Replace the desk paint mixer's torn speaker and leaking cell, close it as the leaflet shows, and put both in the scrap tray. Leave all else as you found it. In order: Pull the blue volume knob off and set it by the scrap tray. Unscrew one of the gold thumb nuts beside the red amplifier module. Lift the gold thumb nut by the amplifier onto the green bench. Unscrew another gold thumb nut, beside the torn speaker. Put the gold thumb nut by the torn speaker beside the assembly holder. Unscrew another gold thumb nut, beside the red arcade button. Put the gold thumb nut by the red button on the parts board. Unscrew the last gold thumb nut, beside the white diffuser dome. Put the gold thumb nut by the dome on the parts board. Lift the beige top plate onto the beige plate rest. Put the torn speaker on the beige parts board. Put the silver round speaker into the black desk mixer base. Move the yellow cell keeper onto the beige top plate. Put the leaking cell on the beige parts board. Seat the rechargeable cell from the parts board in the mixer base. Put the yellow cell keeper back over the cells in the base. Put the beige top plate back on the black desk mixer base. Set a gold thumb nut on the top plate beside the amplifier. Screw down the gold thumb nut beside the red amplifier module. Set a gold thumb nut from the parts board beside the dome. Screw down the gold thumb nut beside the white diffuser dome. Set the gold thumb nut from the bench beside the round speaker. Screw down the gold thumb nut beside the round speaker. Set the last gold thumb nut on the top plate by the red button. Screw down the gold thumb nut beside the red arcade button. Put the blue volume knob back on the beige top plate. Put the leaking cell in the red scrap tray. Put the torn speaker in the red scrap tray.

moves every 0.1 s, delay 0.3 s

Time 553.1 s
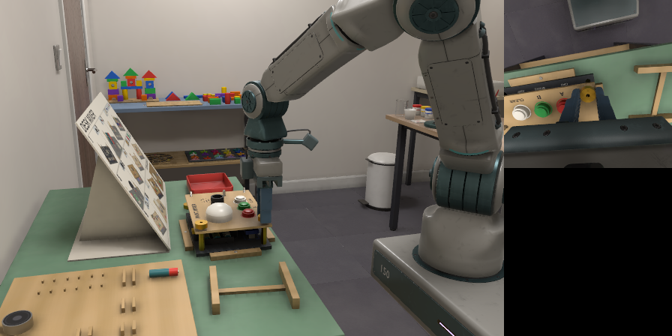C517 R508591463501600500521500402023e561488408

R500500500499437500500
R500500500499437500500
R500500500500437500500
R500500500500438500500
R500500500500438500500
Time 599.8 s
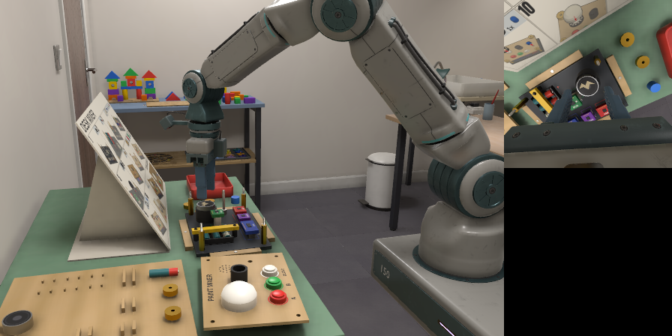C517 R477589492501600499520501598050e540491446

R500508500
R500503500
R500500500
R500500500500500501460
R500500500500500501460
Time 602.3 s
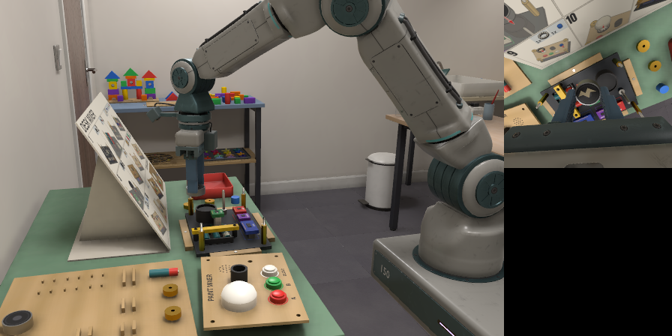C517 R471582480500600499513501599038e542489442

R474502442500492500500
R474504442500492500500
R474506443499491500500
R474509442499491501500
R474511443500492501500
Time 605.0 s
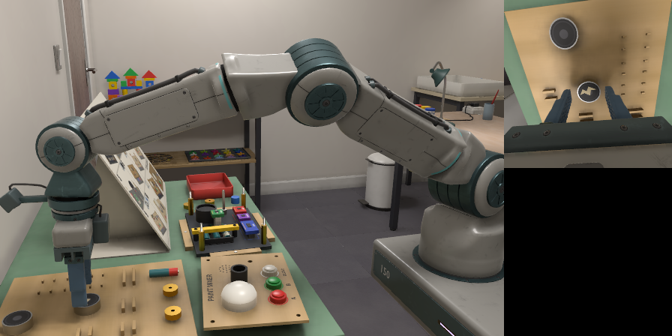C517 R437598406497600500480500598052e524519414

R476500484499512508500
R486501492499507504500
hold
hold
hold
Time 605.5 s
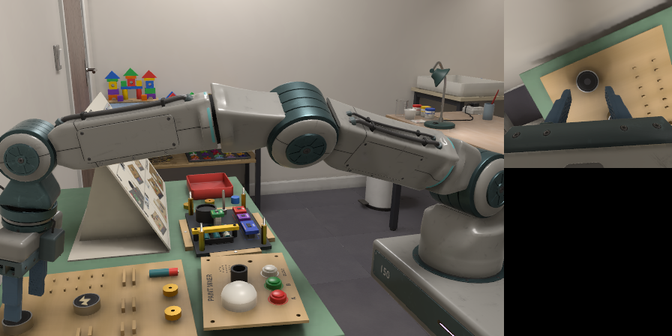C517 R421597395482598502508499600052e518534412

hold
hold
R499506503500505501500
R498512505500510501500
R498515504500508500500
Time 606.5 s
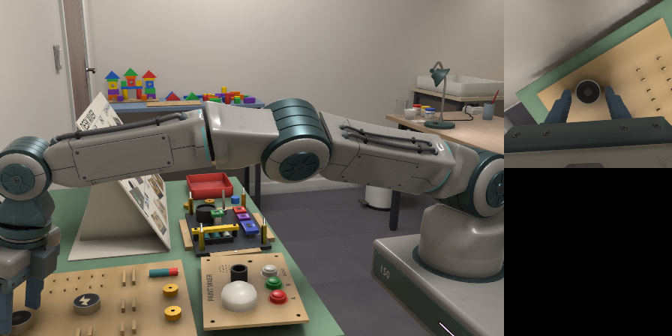C517 R419603395481598504520500598052e516539412

hold
R500500500500500500460
R500500500500500500460
R500500500500500500460
R500500500500500500490
R500500500500500500490
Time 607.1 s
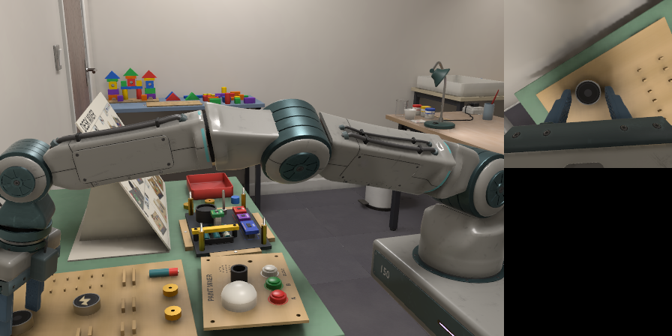C517 R419603395481598504520500598050e516539412

R500500500500500500490
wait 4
R500491500
R501482502
R508476507
R516476514500500501500
R526475526500500502500
R533477538e535442496
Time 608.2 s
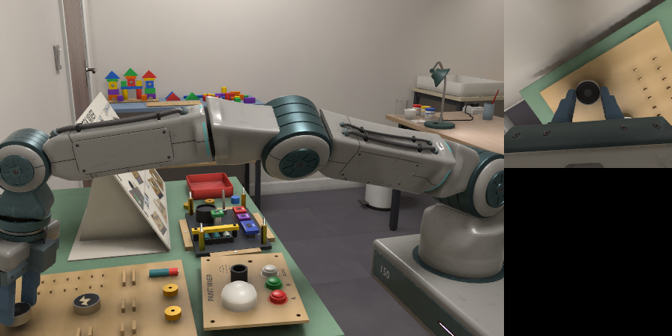C517 R419598396480598504520500598038e516538412

R537480546501500502500
R538483550
R538486552501500501500
R536488554501501501500
R536490554501501502500
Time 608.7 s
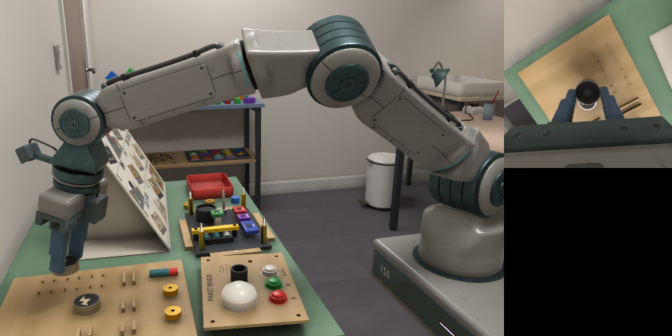C517 R432588410477597503519501598038e531511410

R535490554501500502500
R535491556501500502500
R534493556
R534496556500500501500
R533497556501500502500
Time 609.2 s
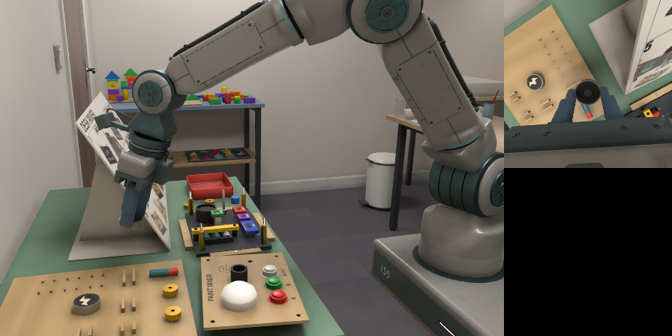C517 R452581441473596505519501598038e546491421

R532499557501500502500
R530501557501500502500e513490524
R527506558501500502500
R524510555501501502500
R515516543
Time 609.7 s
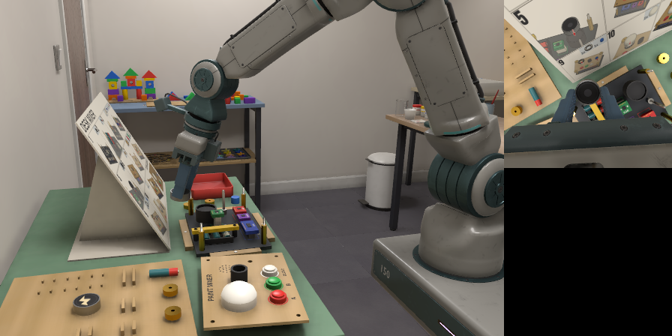C517 R469579470470595505519501598038e557480437

R506521528500500501500
R500524513
R500522505
R500514500
hold
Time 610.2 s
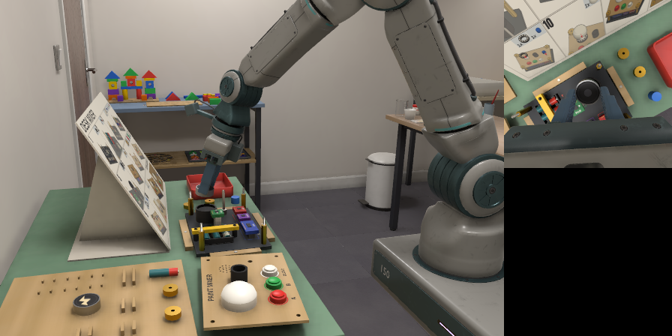C517 R477587492467594506520501598038e556480448

hold
hold
R500501500
R500503500
R500504500
R500505500
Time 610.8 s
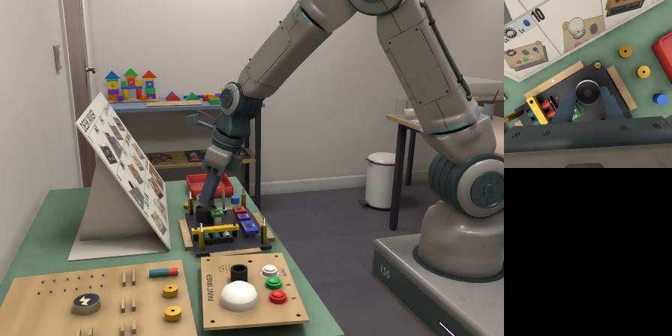C517 R477592492467594506520501598038e553482450

R501504499
R503502499
R503501499500499499500
R501501500499499495500
R499502500498500491500
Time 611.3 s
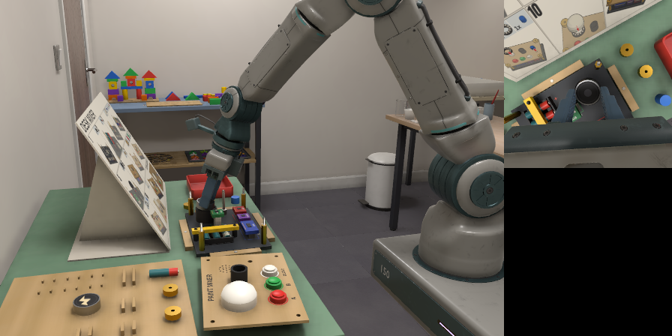C517 R477594492467594506519501598038e552482450

R499502500498500490500
R500502500499500492500
R499503500
R499504500
hold
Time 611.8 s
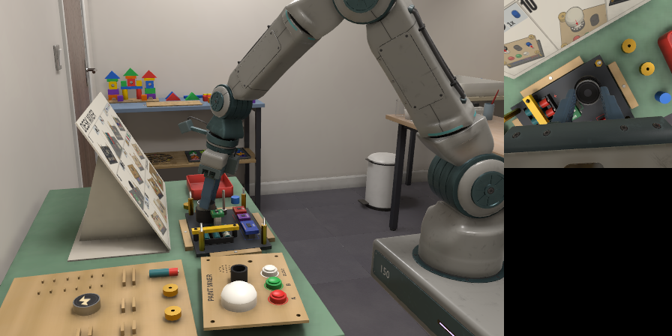C517 R477595492478597504519501598038e548485448

hold
R500501500500500500510
hold
hold
hold
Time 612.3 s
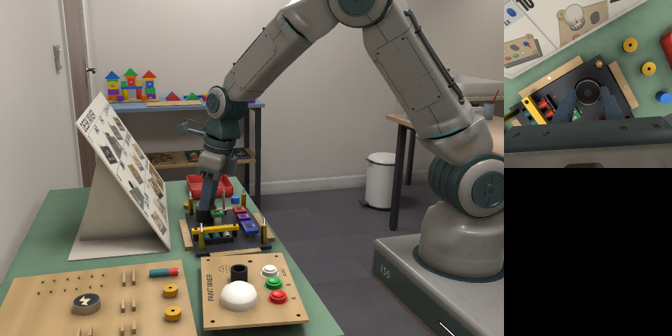C517 R477596492480598504519500598038e546486448

R500494500
R500481500
R502474495500497499500
R505477483500491495500
R509489468501483491500
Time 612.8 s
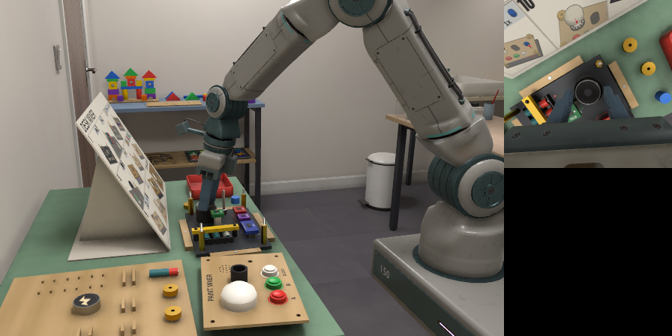C517 R477594492480598504519500598048e546486448

R512502453501476488500e505498483
R514510450500474488480e501501483
R511512458499478490500
R508509473499486493500
R504505488
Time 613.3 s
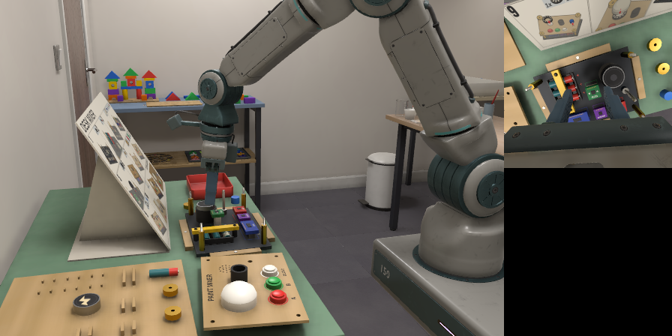C517 R481588477492600501492498600046e552482443

R501502496500498499500
hold
hold
hold
hold
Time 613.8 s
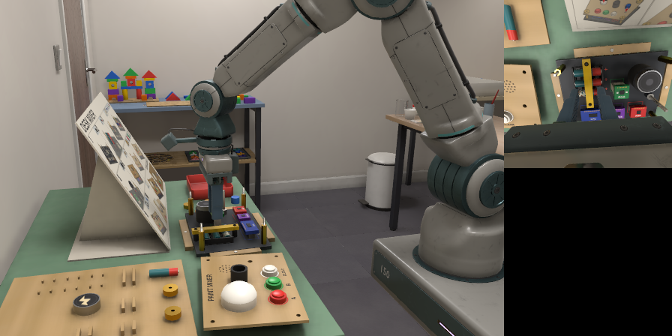C517 R484591468500600500474500597028e551483439

R500508500
R500516501500501500500
R499520501
R499518501
R500511500
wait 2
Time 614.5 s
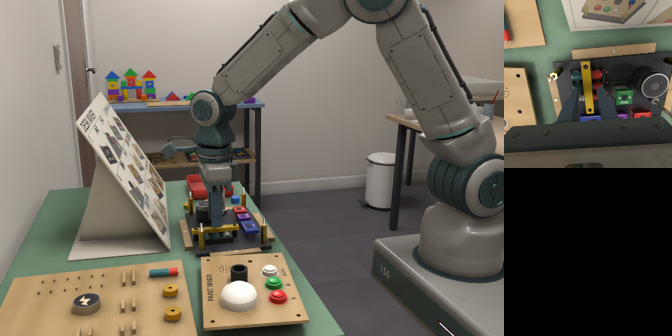C517 R484596468500600500475500597028e548485439

R501500500500500500472
hold
R500500500
hold
hold
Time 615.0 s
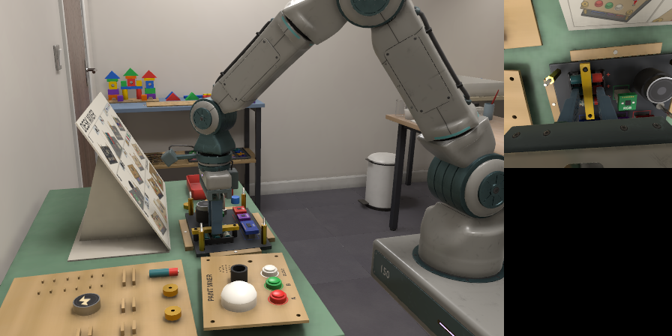C517 R484599468500600500475500597013e547486439

hold
R500488500
R500476500
R501468499
R502469495
R505477478500502500500
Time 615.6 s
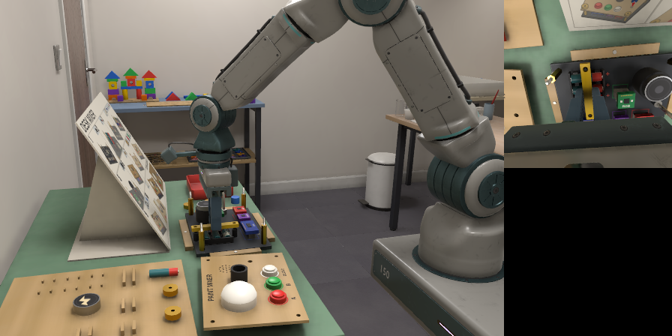C517 R484596468500600500475500597013e548485439

R510488460500504500500
R514498447500505500500
R514504443499505500500
R514509445499505500500e513498481
R513514451499504499500
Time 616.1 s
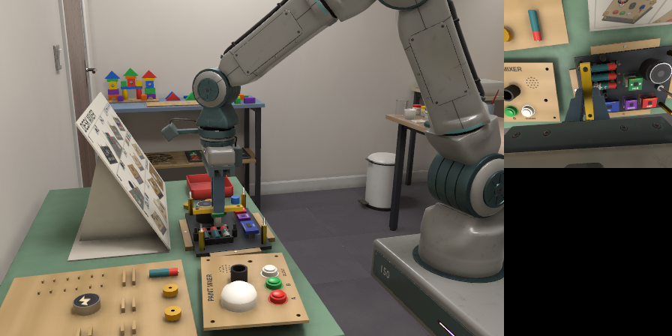C517 R487585457500600500479500598013e558480437

R509519465500503499500
R504522481500502500500
R502523493
R501521498
R500515501
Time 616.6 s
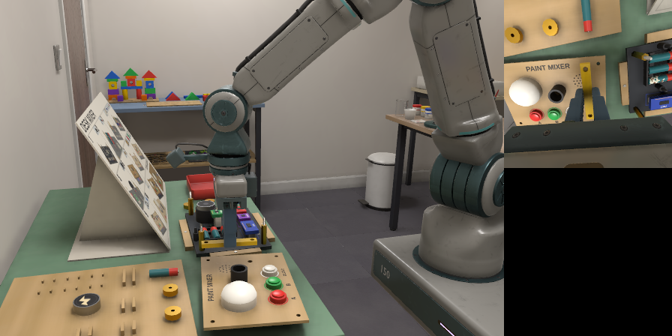C517 R493592433501600500486500599013e564479429

R499509501
hold
R500501500500500500514
R500500500
hold
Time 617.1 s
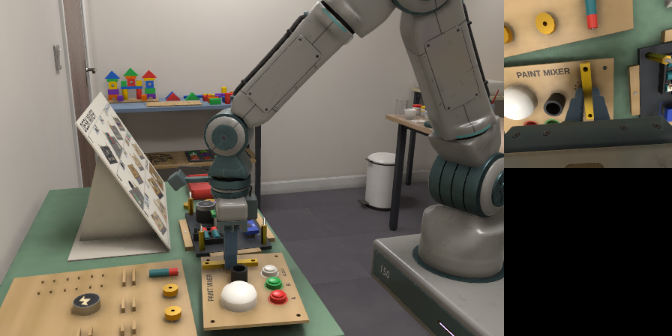C517 R494600433500600500486500599013e559482426

hold
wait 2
R500487500
R500474503
R499470517500499500500
R497475535500497500500
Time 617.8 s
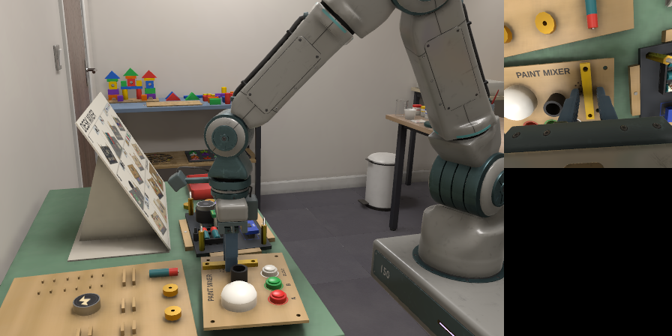C517 R494600433500600500486500599027e559482426

R494482552500496500500
R493488560500495500527
R493499561500495500500
R494509556500495500500
R496519540501496500500
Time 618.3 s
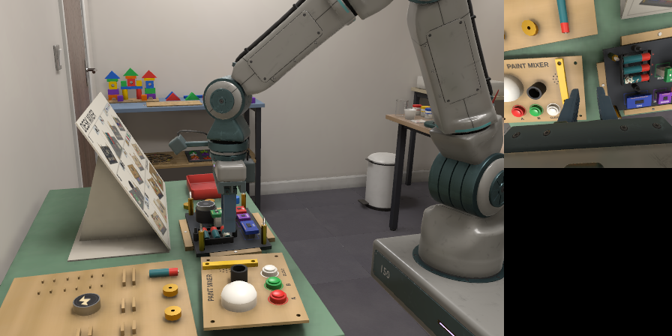C517 R492587448500600499482501598027e563478434

R498522522501497500500e480510502
R499516508
hold
hold
hold
